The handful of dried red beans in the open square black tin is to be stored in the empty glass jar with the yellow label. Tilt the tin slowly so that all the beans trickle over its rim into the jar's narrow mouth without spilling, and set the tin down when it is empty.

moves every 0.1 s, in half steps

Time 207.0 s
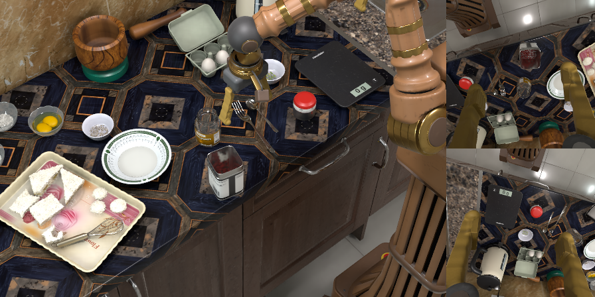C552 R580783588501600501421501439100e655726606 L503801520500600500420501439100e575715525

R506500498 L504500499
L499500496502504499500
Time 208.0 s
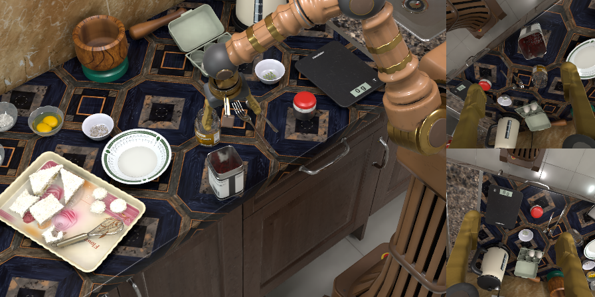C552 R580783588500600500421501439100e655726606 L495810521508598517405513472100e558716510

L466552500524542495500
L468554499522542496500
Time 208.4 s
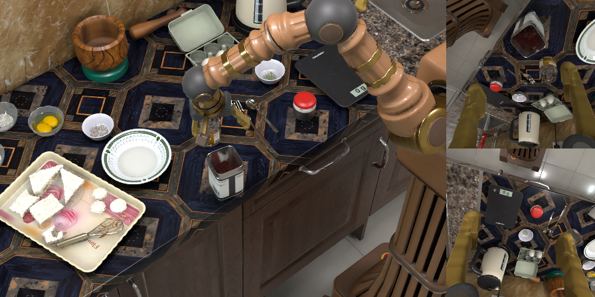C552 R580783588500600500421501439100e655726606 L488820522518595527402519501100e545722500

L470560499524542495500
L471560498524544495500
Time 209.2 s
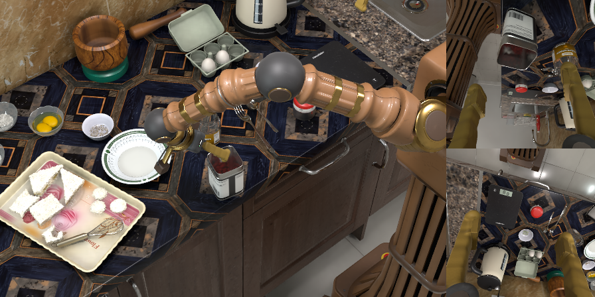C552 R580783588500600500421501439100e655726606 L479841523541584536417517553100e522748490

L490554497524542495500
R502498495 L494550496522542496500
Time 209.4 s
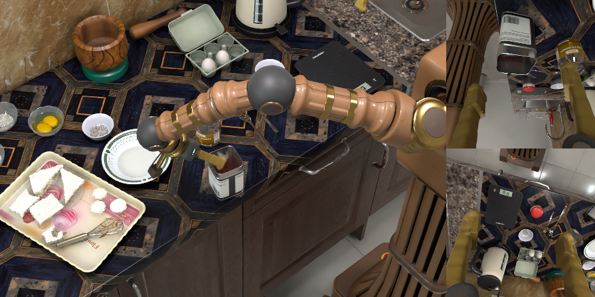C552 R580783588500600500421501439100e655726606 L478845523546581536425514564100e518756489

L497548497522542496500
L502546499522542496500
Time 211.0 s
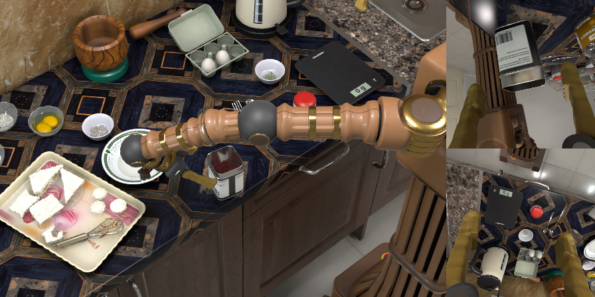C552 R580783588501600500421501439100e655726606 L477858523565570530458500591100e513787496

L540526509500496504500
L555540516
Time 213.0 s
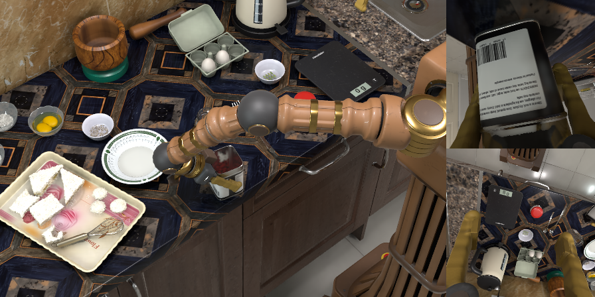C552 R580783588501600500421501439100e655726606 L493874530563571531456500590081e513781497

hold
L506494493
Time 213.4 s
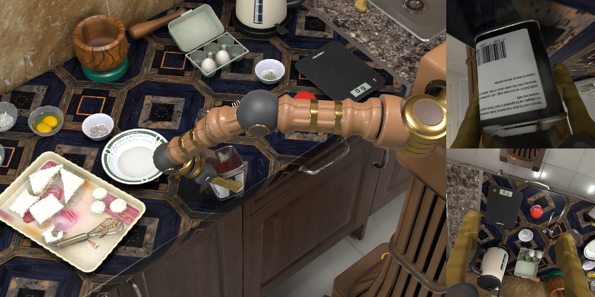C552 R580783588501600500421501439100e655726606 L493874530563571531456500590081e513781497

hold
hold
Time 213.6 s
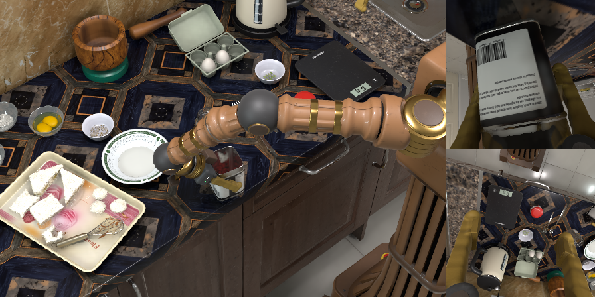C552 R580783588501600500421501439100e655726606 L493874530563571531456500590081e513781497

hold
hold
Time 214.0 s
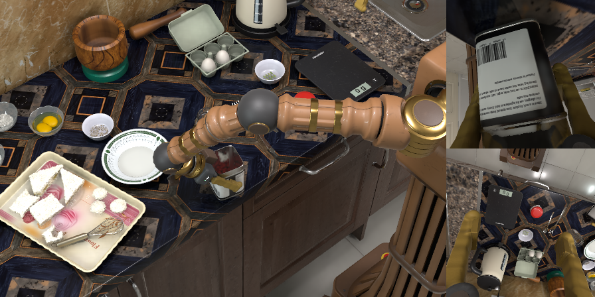C552 R580783588501600500421501439100e655726606 L493873530563571531456500590081e513780497

L502428499501500502500
L496402506502498506500
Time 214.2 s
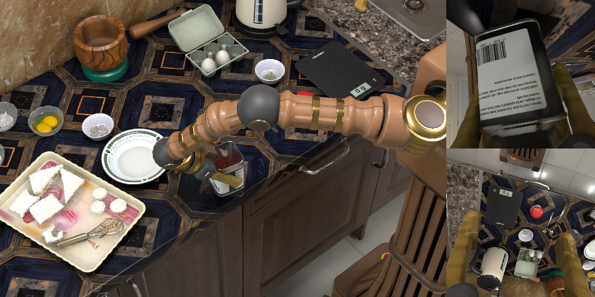C552 R580783588501600500421501439100e655726606 L493868530563571531456499590081e513776496

L487394516506498517500e512432508
L476402526510496528500e516428509
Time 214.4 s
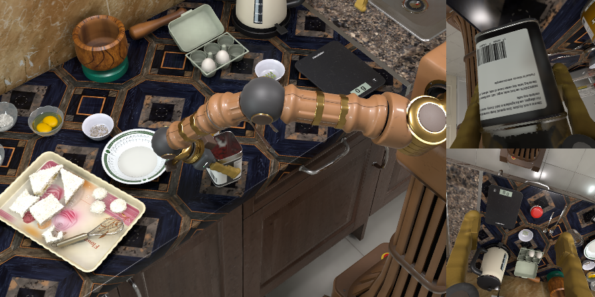C552 R580783588501600500421501439100e655726606 L492861532560573532455497589081e514769494

L466420536512494538500
L459434545513490542500
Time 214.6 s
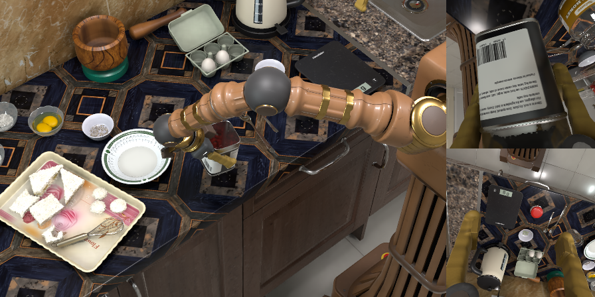C552 R580783588501600500421501439100e655726606 L488853536550579537455487588081e517761493

L451448552512490545500
L447456558512488545500
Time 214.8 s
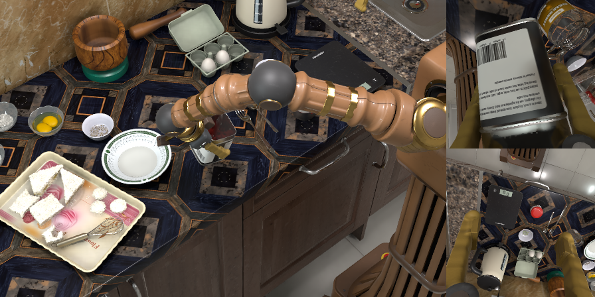C552 R580783588501600500421501439100e655726606 L483849540538583541454478586081e519755491

L441462565512488545500
L438468570512488545500
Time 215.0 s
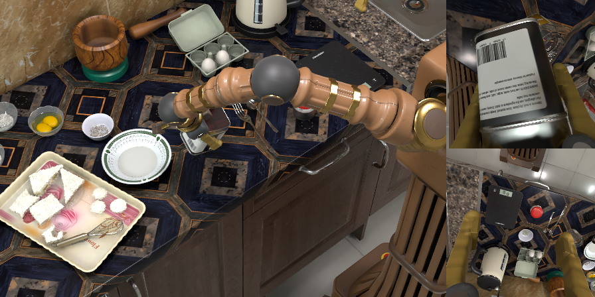C552 R580783588501600500421501439100e655726606 L478847546526585545455470584081e520752491

L437474572511488547500
L437482572511490547500
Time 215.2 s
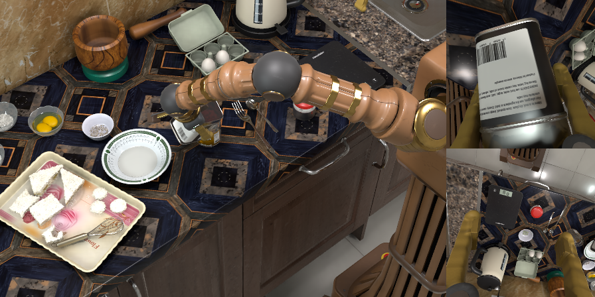C552 R580783588501600500421501439100e655726606 L473845552514587548457462582081e521750493

L441488571511488547500
L444494568509488548500
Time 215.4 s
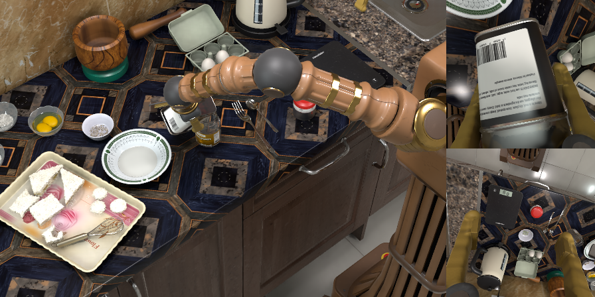C552 R580783588501600500421501439100e655726606 L467844559501586551460454579081e521750494

L450500561509488548500
L456506555507488548500e488538549
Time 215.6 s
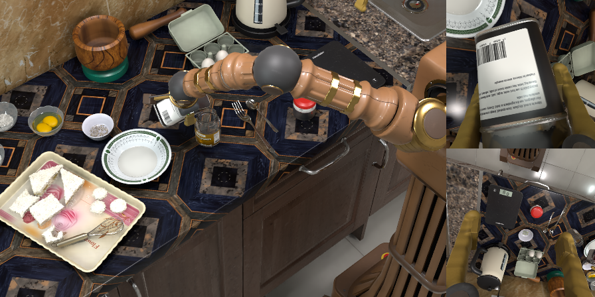C552 R580783588501600500421501439100e655726606 L463845564487584552464447577081e521750496

L464512546507488547500e486544542
L472516538507490547500e484548538
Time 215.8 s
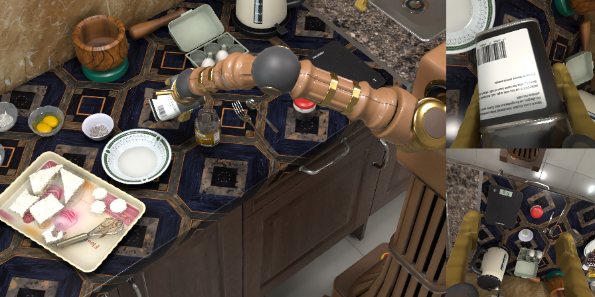C552 R580783588501600500421501439100e655726606 L460846568478582553468443575081e521751497

L481522529505490547500
L491524521505492547500
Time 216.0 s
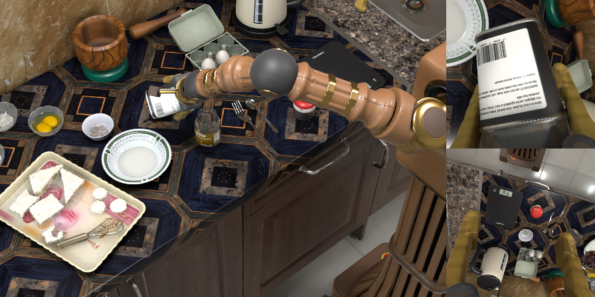C552 R580783588501600500421501439100e655726606 L457848571463576553475437573081e520753497

L502528510505494543500e485550540
L508530504504498535500e487548541
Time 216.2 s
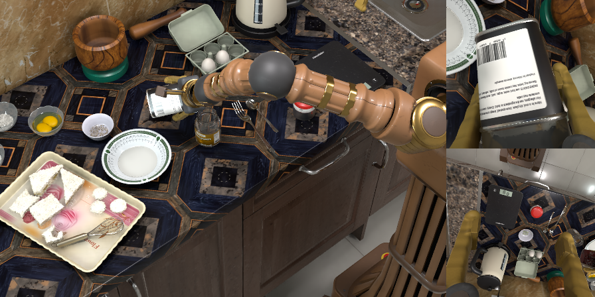C552 R580783588501600500421501439100e655726606 L457850573455572553481434573081e519756498

L509522497504500522500
hold
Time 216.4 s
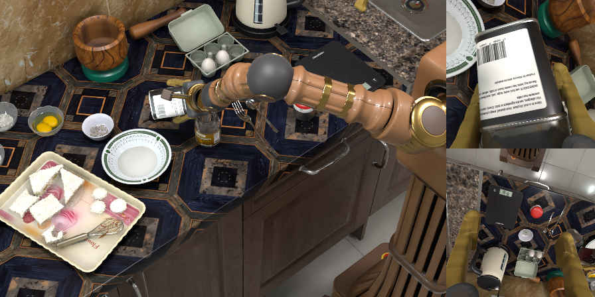C552 R580783588501600500421501439100e655725606 L458853573449567554486432572081e518758499

hold
hold
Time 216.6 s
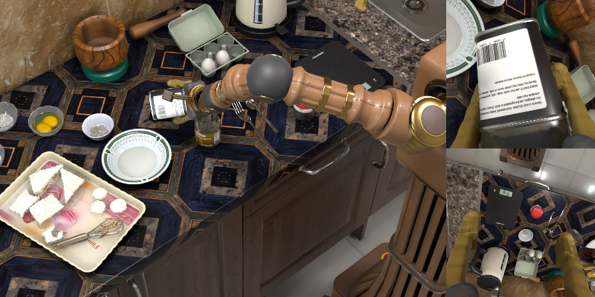C552 R580783588501600500421501439100e655726606 L458853573448566554487431571081e518758499

hold
hold
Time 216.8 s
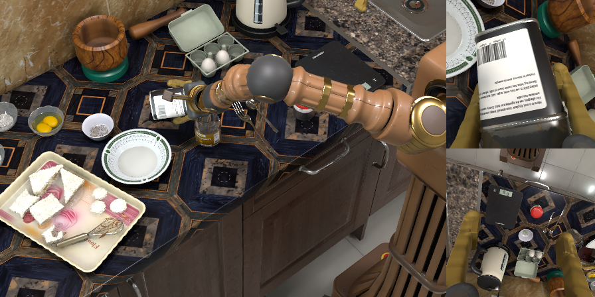C552 R580783588501600500421501439100e655726606 L458853573448566554487431571081e518758499

hold
hold
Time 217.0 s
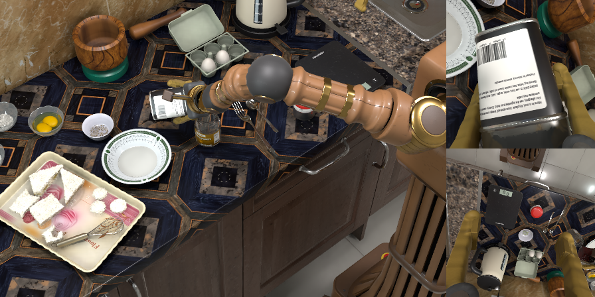C552 R580783588501600500421501439100e655726606 L458854573448566554487431571081e518758499

L502494495499500503500
hold
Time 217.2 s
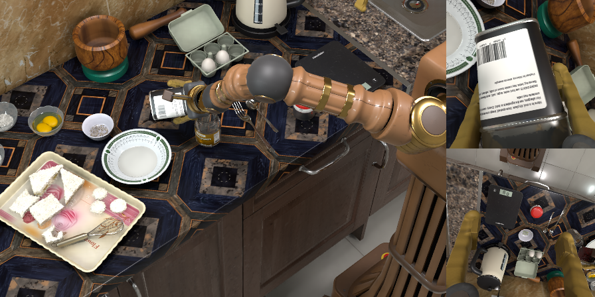C552 R580783588501600500421501439100e655726606 L458853573448566554487431572081e518758499

hold
hold
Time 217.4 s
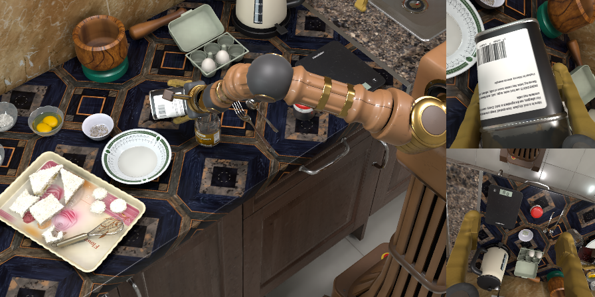C552 R580783588501600500421501439100e655726606 L458853573448566554487432572081e518758499

L506492493501500508500
L508490493502500516500
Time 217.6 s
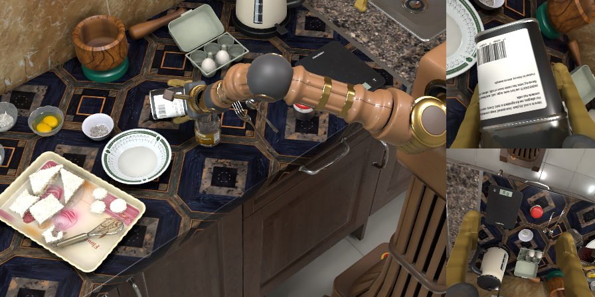C552 R580783588501600500421501439100e655726606 L458853573447565554489431572081e518758499

L511488494503498525500
L511486496502498527500
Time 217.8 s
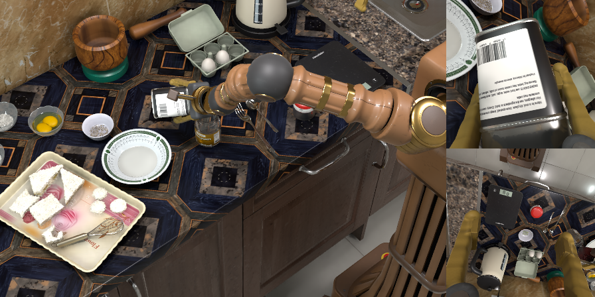C552 R580783588501600500421501439100e655726606 L459852573442561554493430571081e518758499

L513486495502500529500e508512561
L514486497502500529500e508512563
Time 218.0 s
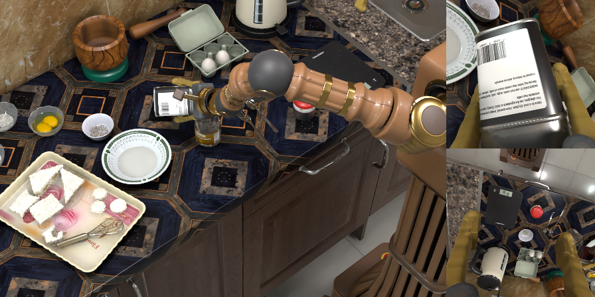C552 R580783588501600500421501439100e655726606 L460852573437555555499429571081e518757501

L514486497502500527500e507516559
L513486495502500527500
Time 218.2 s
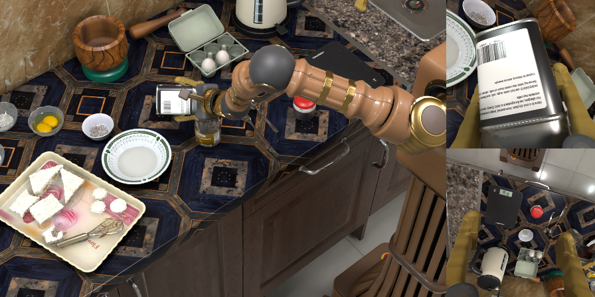C552 R580783588501600500421501439100e655726606 L461851573433550555504429570081e519757504

L511488494501500525500
L511488494500500523500
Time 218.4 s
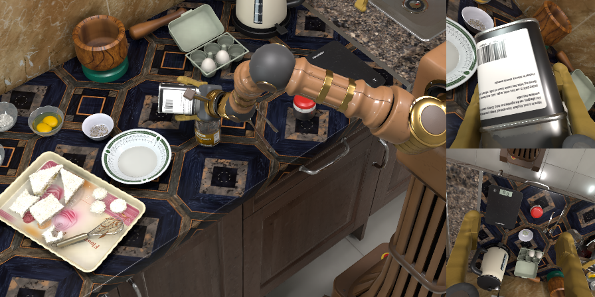C552 R580783588501600500421501439100e655726606 L461850573431546555508429570081e519757506

L509490495501500521500
L509490495501500519500
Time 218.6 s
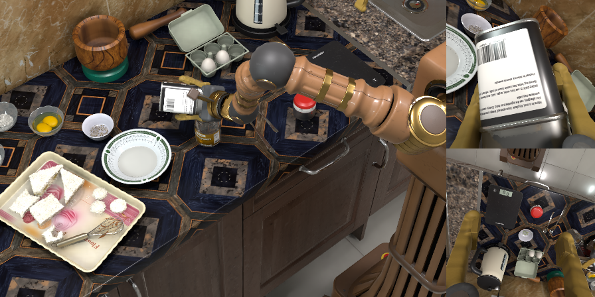C552 R580783588501600500421501439100e655726606 L462849573427541555514430570081e519758507

L509492495502500516500
L509492495501500515500
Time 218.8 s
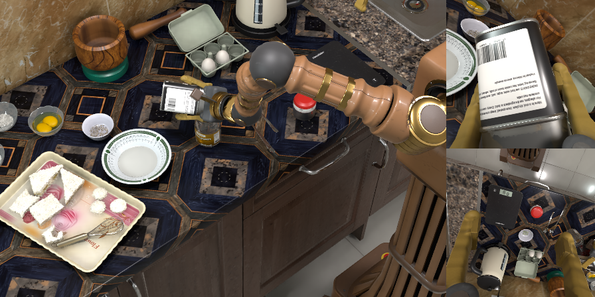C552 R580783588501600500421501439100e655726606 L463849573426538555516430570081e519759508

L507492495501500515500
L507492495500500513500
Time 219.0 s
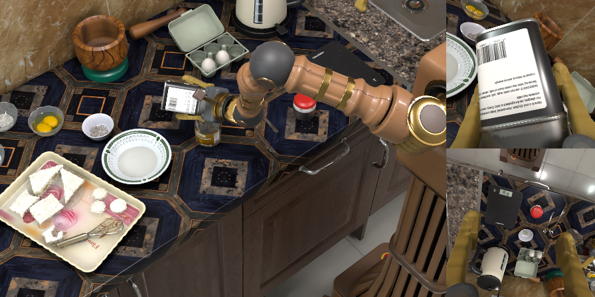C552 R580783588501600500421501439100e655726606 L463849573424534556520431569081e519759509

L507492495500500511500
L507494495502500510500
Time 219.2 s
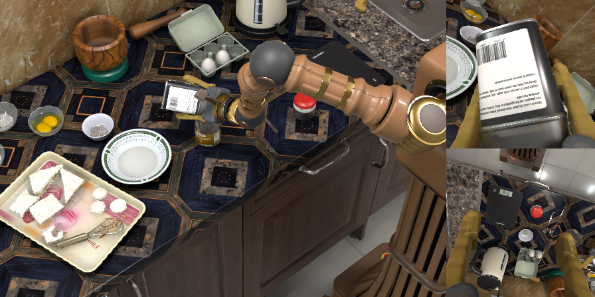C552 R580783588501600500421501439100e655726606 L464848573423532556522431569081e520760510

L505494496502500510500
L505494496502500510500
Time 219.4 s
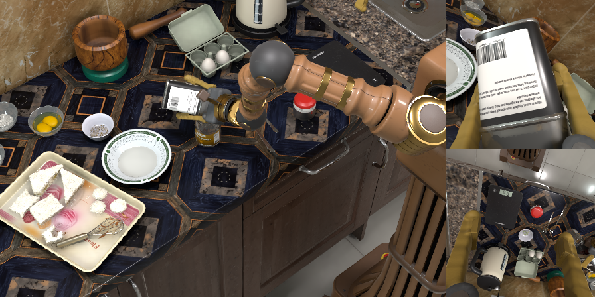C552 R580783588501600500421501439100e655726606 L464848573423530556523431569081e519761511

L505494496501500508500
L507494495501500508500
